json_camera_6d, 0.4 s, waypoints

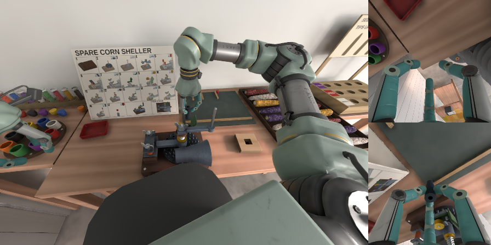R 14 -59 530, -1 67 74, 51 64 -58, 17, tips 0 -16 146, 16 9 147, -13 7 147. L -386 70 317, -1 67 74, 99 -8 8, 45, tips 0 30 146, 27 -15 147, -26 -16 146. Base. Head -22 47. Camera 429, 0 -68 -73
{"right": {"position": [0.014, -0.059, 0.530], "rotation": [0.863, -0.366, 0.348, 0.505, 0.642, -0.577], "gripper": 0.017, "thumb": [0.000, -0.016, 0.146], "index": [0.016, 0.009, 0.147], "middle": [-0.013, 0.007, 0.147]}, "left": {"position": [-0.386, 0.070, 0.317], "rotation": [-0.110, -0.734, 0.670, 0.994, -0.076, 0.081], "gripper": 0.045, "thumb": [0.000, 0.030, 0.146], "index": [0.027, -0.015, 0.147], "middle": [-0.026, -0.016, 0.146]}, "base": [0.000, 0.000, 0.000], "head": [-0.384, 0.821]}

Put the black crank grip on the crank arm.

{"right": {"position": [0.042, -0.090, 0.392], "rotation": [0.858, -0.374, 0.352, 0.513, 0.631, -0.581], "gripper": 0.002, "thumb": [0.000, -0.007, 0.142], "index": [0.005, 0.002, 0.141], "middle": [-0.001, 0.002, 0.140]}, "left": {"position": [-0.386, 0.070, 0.316], "rotation": [-0.110, -0.734, 0.670, 0.994, -0.075, 0.081], "gripper": 0.045, "thumb": [0.000, 0.031, 0.146], "index": [0.027, -0.015, 0.147], "middle": [-0.026, -0.016, 0.146]}, "base": [0.000, 0.000, 0.000], "head": [-0.384, 0.821]}
